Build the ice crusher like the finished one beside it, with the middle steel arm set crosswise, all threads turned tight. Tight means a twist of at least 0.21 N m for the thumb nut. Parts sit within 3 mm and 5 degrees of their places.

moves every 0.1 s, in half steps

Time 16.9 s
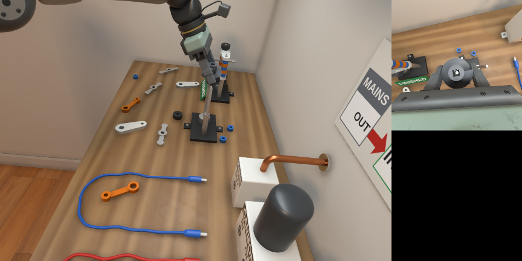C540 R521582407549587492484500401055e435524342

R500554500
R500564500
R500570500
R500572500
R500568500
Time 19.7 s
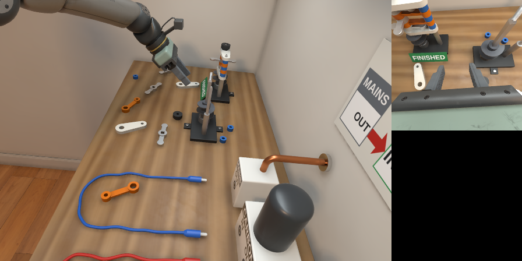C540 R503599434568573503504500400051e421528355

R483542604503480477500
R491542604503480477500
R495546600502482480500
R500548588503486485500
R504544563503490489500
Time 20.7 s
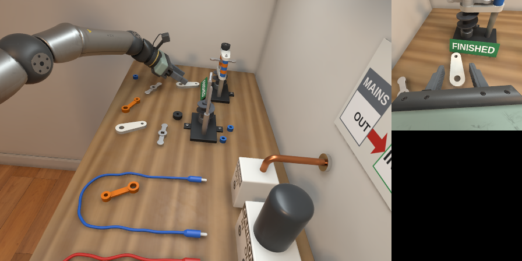C540 R501615463580558519523500403051e418562372

R501510502
R499520503502500499500
R501526502
R500522500
R500516500
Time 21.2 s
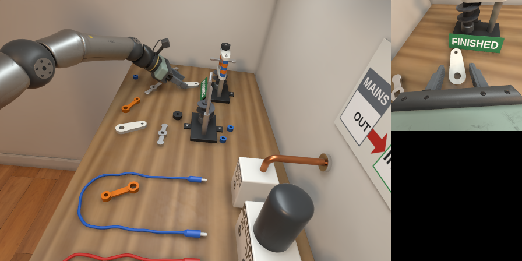C540 R501620464580557519523500403051e418565372

R500510500
hold
hold
R500500500500500500460
R500500500500500500460
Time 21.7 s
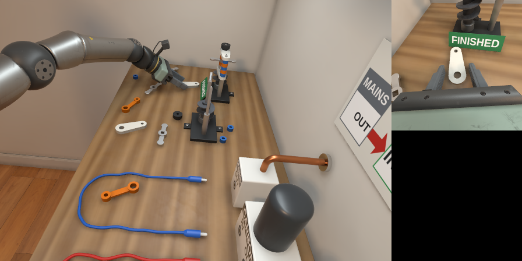C540 R501621464580557519523500403036e418566372

R500500500500500500460
R500500500500500500490
R500500500500500500490
R500500500500500500490
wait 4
R500472500
R495446491500504500500
R477454448500524500500
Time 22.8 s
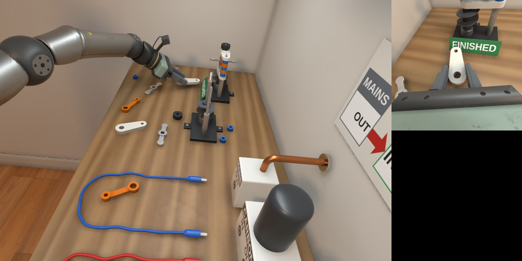C540 R501617463580557519522501403035e417562372

R459480404498544501500
R450502384498556501500
R451518385498558501500
R461528412497546499500
R472530442499530498500
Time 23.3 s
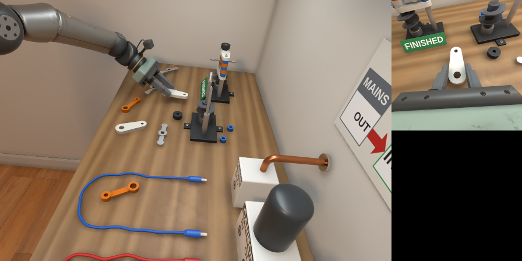C540 R489616436580557482478500402035e407547371

R487528473500516500500
R495522491
R501514497
R500508500
hold
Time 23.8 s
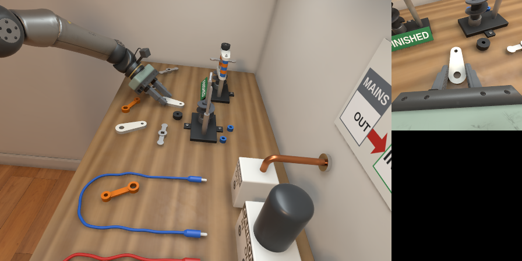C540 R488621432578557476471500404035e407549372

hold
R501502502500500500511
hold
R500500500
hold
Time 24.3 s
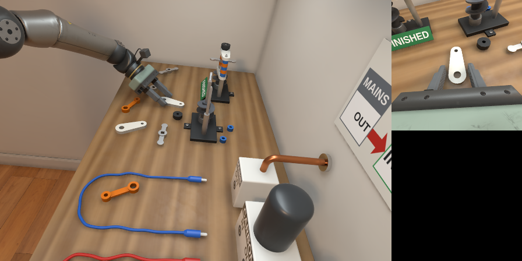C540 R488621433579557476471500404046e407549372

hold
hold
R500480500
R498462497501502502500
R492454477502516508500
R483458454506534515500
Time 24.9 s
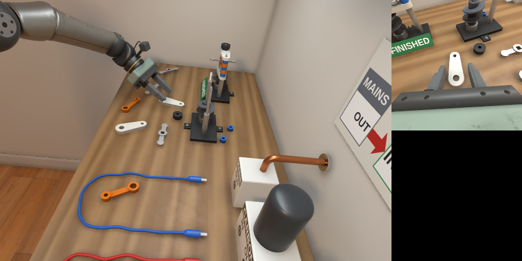C540 R487614431576559473466500406046e407545370

R476468438512556521500
R468482428517574525500
R465496430521584525500
R465500435524588521500
R466502441522590515500
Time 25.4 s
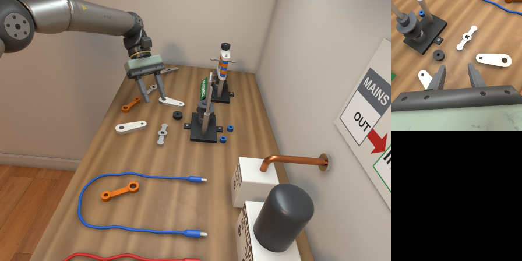C540 R479610413533579448415501448046e418543365

R470504448521590509500
R471506454516590504500
R473506460511590503500
R476508466505590501500
R479510471500590500500
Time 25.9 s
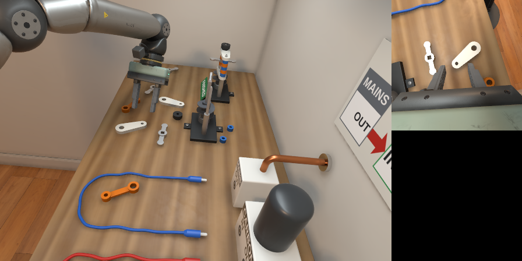C540 R471611401485587452405500530046e428538358

R482512476497586502500
R482512480494580506500
R486510487493572508500
R489508493493560511500
R494508497493540508500
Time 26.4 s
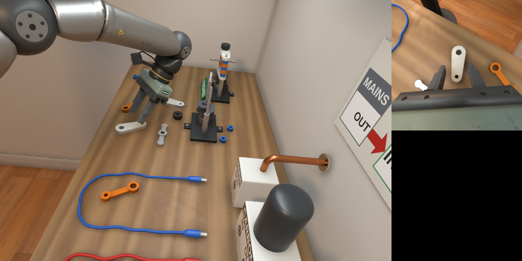C540 R467614396452582471448500586046e435537352

R497510499496524505500
R498508501499512503500
hold
hold
hold
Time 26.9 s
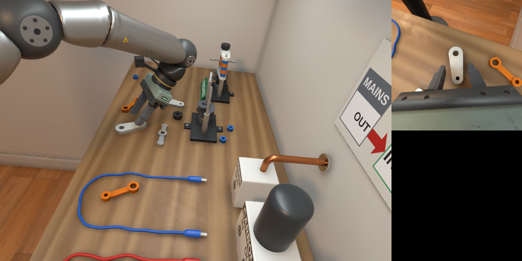C540 R466615396446581476459500591046e437537351

R499510498
R499520498502498499500
R499526498
R500524500
R500516500
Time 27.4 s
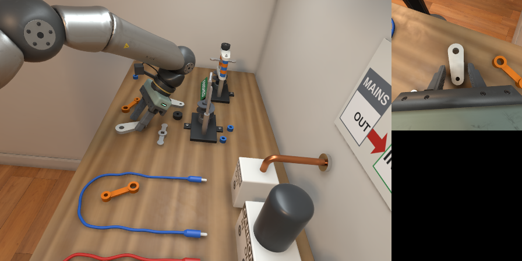C540 R466621396447581476458500591046e437539351

R500508500
hold
hold
R500500500500500500460
R500500500500500500460
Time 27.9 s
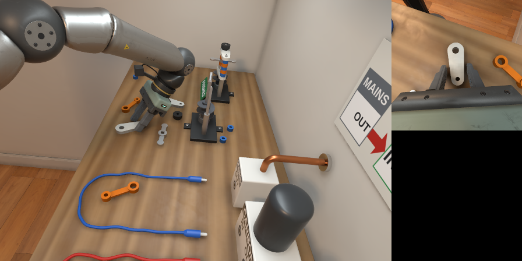C540 R466621396447581476458500591028e437539351

R500500500500500500460
hold
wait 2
R500496500
R500488500e498490504
R500474500e498476504
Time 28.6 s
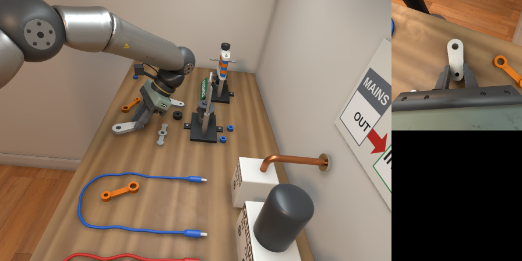C540 R466621396447581476458500591026e437538352

R500462500e498464501
R500450500e499458498
R498456501e500462500
R498464501e501466502
R500468500e501468502
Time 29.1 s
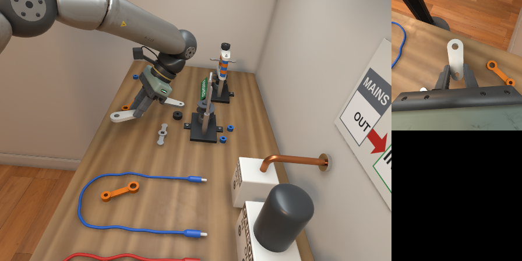C540 R466609396447581476458500591026e437528351

R500466500e501466502
R500464500e501464502
R500462500e500462500
R500464500e502464499
R500466500e503466501
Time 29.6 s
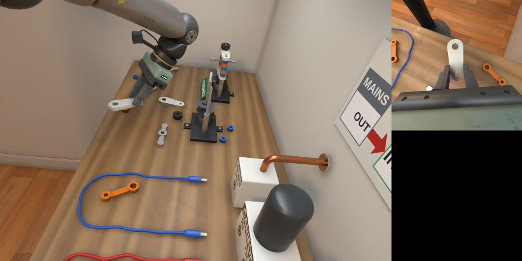C540 R466599396447581476458500591026e437518351

R500464500e501464502
R500462500e501462502
R500460500e500460500
R500464500e501464502
R500474500e502468503
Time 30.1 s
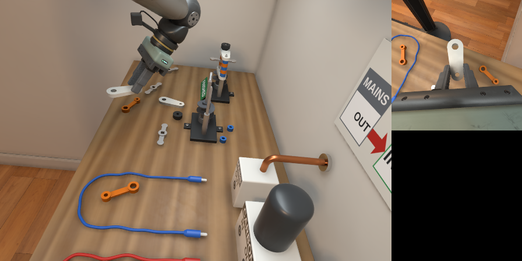C540 R466589396447581476458500591026e437507352

R500488500e504482502
hold
hold
hold
hold
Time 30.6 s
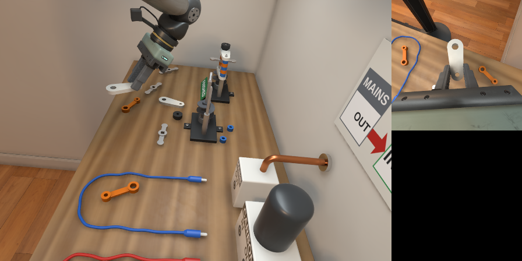C540 R466587396447581476458500591026e437505352

R522490499500522500500
R546482499500544500500
R559478498500560500500
R557478502498568501500
R557478502500572500500
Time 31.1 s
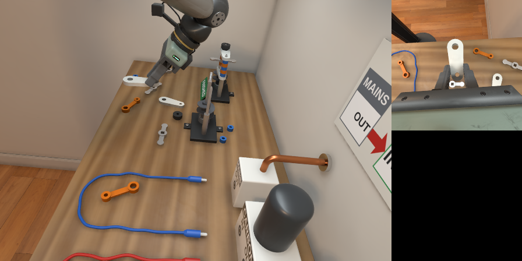C540 R479582396441581503506501600026e444504345

R557480502500574500500
R554480501500574500500
R554482501500572500500
R556484500500572500500
R558484501499572498500
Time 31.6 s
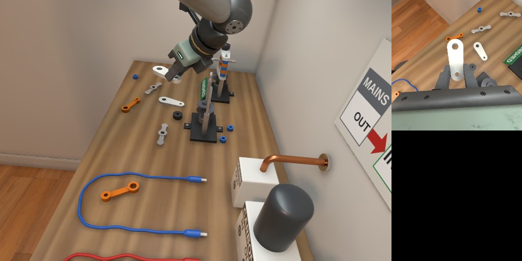C540 R494577397457581540569501572026e446495336

R562482499499574498500
R563482496502574499500
R568484494500572500500
R570486494499570498500e480480502
R566494495499560498500
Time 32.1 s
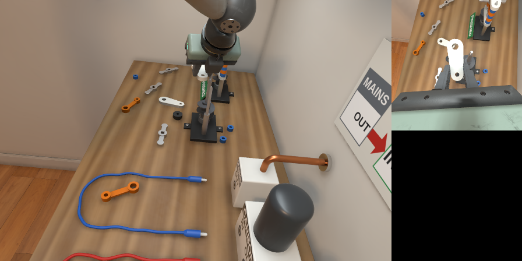C540 R513573396493581558599500512026e441487332

R552500494500544500500
R532502496500524500500
hold
hold
hold
R500500500500500500500
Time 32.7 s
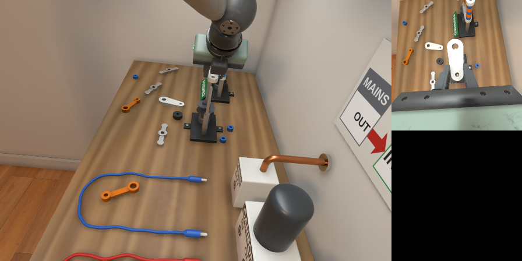C540 R518573395502581558600500496026e440487333

hold
R498504501
R498510501501500497500
R500516500
R500520500
R500524500
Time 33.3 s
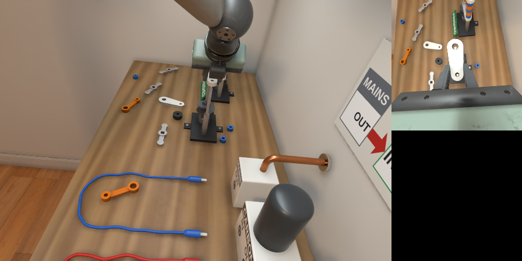C540 R518577395503581558600499496026e441487333

R499526498
R499526498
R500530500
R500540500
R500554500
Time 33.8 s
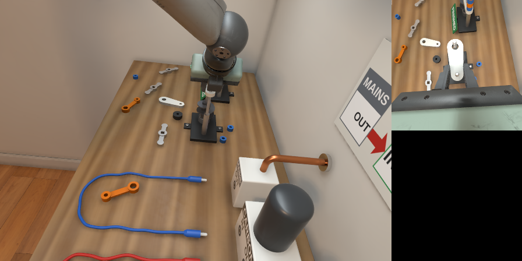C540 R518585395503581558600499496026e444491334

R500560500
R500558500
R500546500
R499534498
R500518500
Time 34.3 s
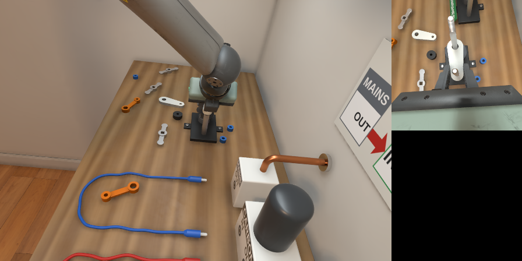C540 R518599395503581558600499496026e448498335

R500508500
hold
hold
R500500500498500501513
hold
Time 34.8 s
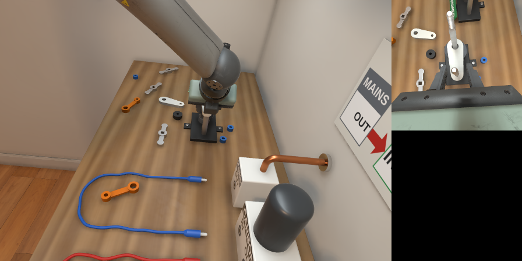C540 R518600395502581558600500496039e448498335

hold
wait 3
R502492476
R504482451498494497500
R514476448489470485500
R528478464479446475500
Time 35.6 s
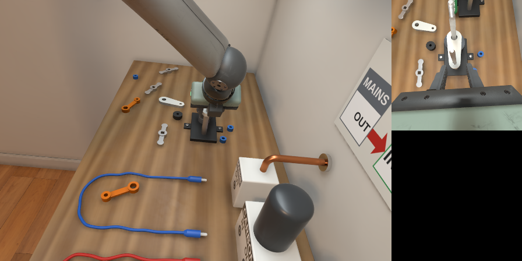C540 R519597388502582557600497501039e449495332

R534486487473434469500e504528523
R534494508472430468500
R532502519472430468500
R531506522472430468492
R531508522471430466500
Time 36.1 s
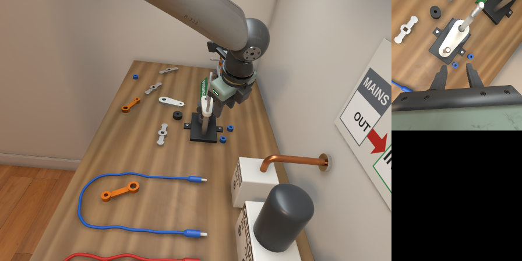C540 R528595388499594534574478563039e450506339

R528512525474432467500
R527516524474432467500
R527520524472432468500
R528524528472430468500
R529532530475434468500
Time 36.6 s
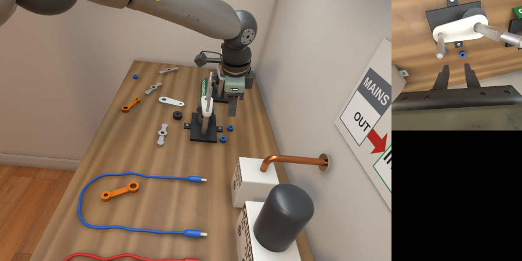C540 R536599394515598512511486598031e450519347

R526548529481450474500
R523562528487468482500
R515560519493484492500
R507548508
R503526501
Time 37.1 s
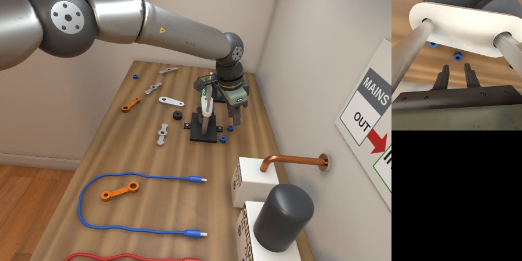C540 R541614401528596506475501597031e452535349

R501508502
hold
hold
R500512500502500499500
R500524500
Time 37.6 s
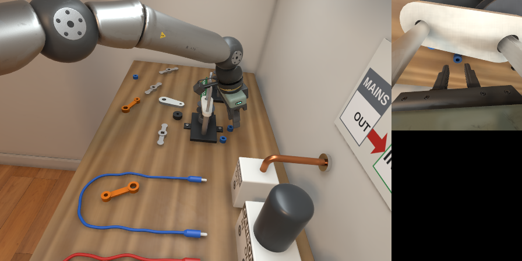C540 R541615401528596507475501597031e452536349

R498528501
R501524502
R501516502
R500510500
R500502500
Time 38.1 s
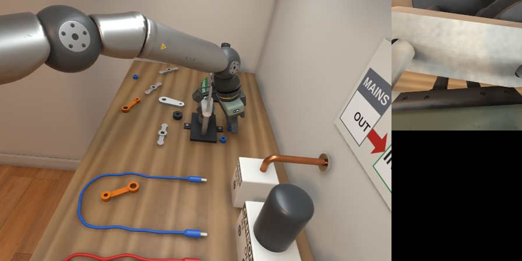C540 R541622402528596507475500597031e452541349

R500500500500500500469
hold
hold
hold
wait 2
R500474500
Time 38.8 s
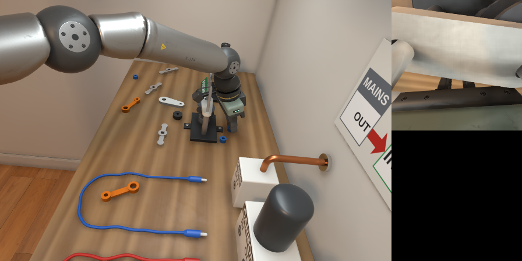C540 R541622402528596507475500597019e452541349

R500444500
R496414498
R493400495500496500500
R484388493500478500500
R475388489500458500500e473390485
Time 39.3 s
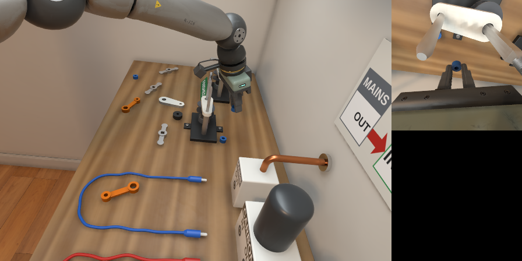C540 R540598401528595510468500595019e449520349

R462392485498440501500
R447402480498430501500
R435424475499434503500
R430452473499444503500
R438484480498460501500
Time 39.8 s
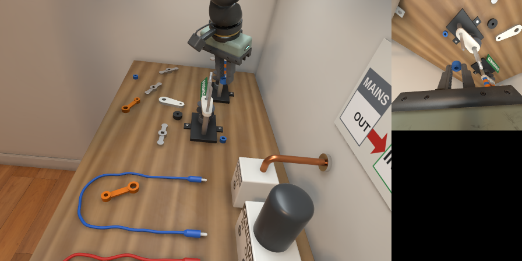C540 R525575395518596523421500562019e440491337

R455506486498476501500
R478510494500488500500
R495504499
hold
hold
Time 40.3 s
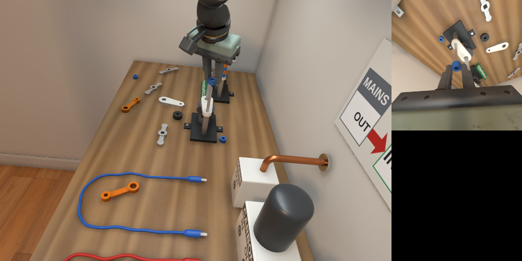C540 R519576393516596525415500552019e438486335

R500508500
R500514500
R502518499
R502520499
R500526500
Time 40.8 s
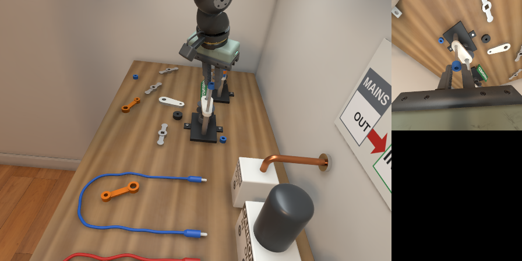C540 R519580393515596525415500553019e439487335

R500534500
R500548500
R500556500
R500556500
R500546500
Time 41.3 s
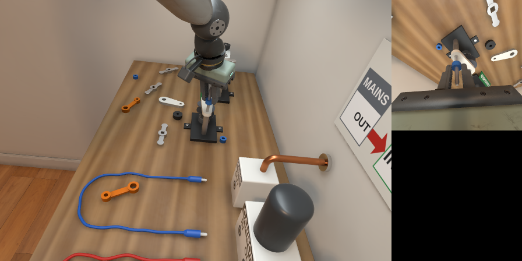C540 R519593393516596524415500553019e442493337

R499534498
R500524500
R500512500
hold
hold
R500502500501500502510
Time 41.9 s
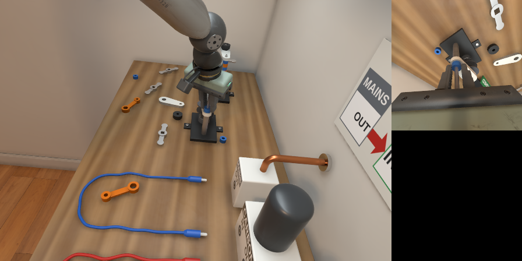C540 R519598393516596525415500553019e444495338

hold
hold
hold
hold
hold
R500472500
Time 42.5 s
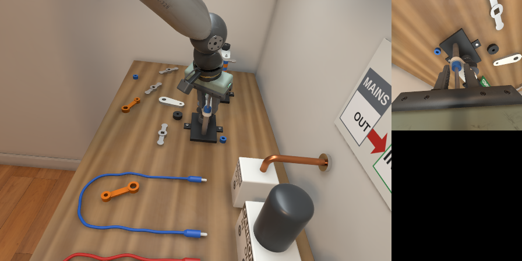C540 R519598393515596525415499553029e444495337

R500442500
R500414500
R501398502
R497388506
R487392517500498500500
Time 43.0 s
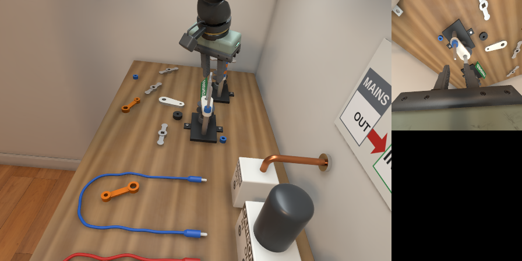C540 R518572394515596525415500552029e438485334

R466422545e462476515
R447458572500498500500
R436504585
R439536583499498498513
R440556580
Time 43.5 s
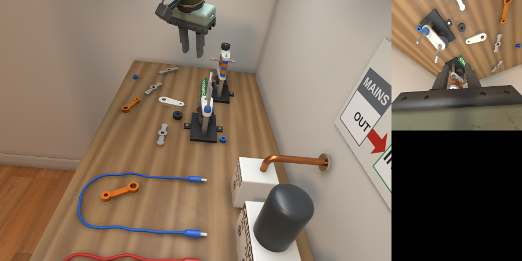C540 R503569414515596525414500551042e429484342

R440564580502498499500
R443572574
R446576570500498500500
R446578570500496500500
R447578569
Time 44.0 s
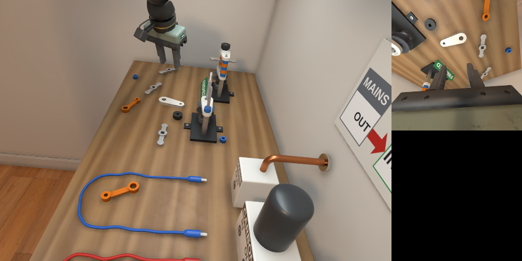C540 R489587432515596526413500549042e425496355

R450580566502498499500
R452582565502498499500
R456582560
R460578555500498500500
R468564541
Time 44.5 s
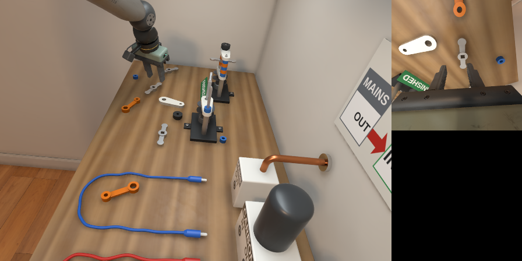C540 R476609449514595526412500547042e421514367

R480546525
R491524512
hold
hold
hold
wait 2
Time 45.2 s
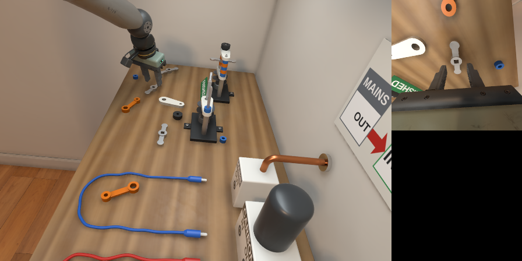C540 R473616453514595526412500547042e420520369

R502510499502500499500
R502522499
R500528500
R500524500
R499518498501498502500
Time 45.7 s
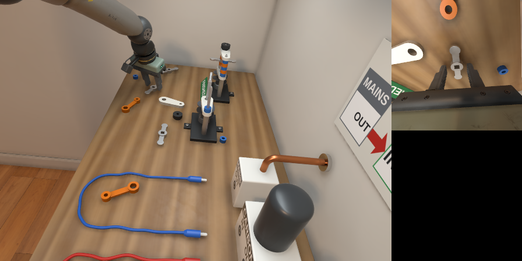C540 R473620453515595527412500547042e420523369

R500510500
hold
hold
R500500500500500500460
R500500500500500500460
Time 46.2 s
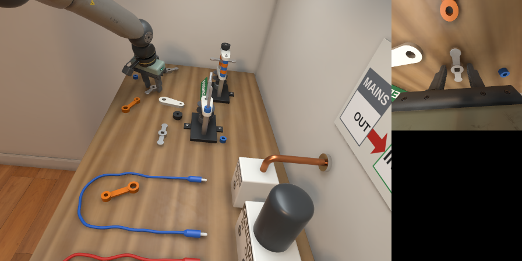C540 R473622453514595528411500546030e421524369

R500500500500500500470
hold
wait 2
R502476496
R510452490500496500500
R528432472500492500500
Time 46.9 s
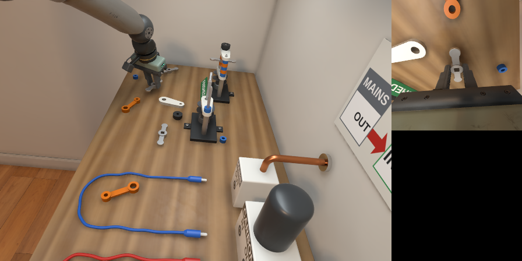C540 R474617452514595528411500545024e422520368

R544426456500488500500e521438467
R554420446500484500500
R557422442500482500500
R560428440498480501500
R564430438498480501500
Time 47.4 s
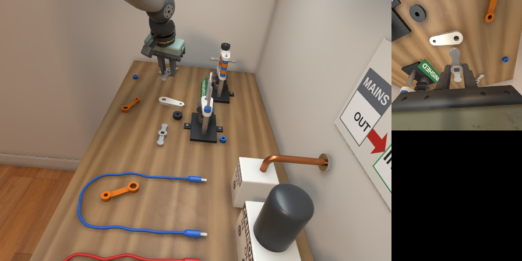C540 R487598439510595529406500533024e430504356

R565432437500480500500
R566434434500478500500
R568438433500480500500
R568440433500482500500
R566448434500484500500
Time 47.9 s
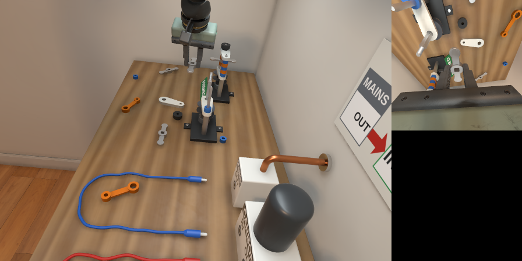C540 R507579419504595530401500512024e441497342

R564460438500486500500
R548484452500490500500
R532502468500494500500
R514508485
R506502494
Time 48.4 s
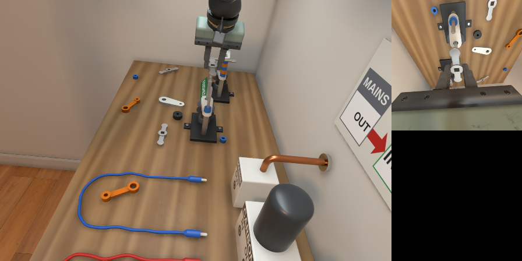C540 R519574408501595531400500504024e448499336

hold
hold
R498508501
R497514502500498500500
R499518503
